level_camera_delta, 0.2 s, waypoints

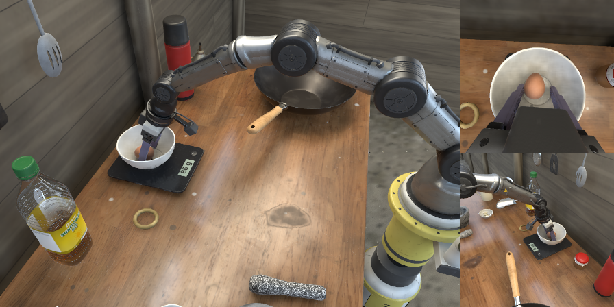R -218 657 684, -35 93 13, 34 0 94, 55. Camera 707, 0 70 72, 100 0 0

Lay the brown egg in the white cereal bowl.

R501498500
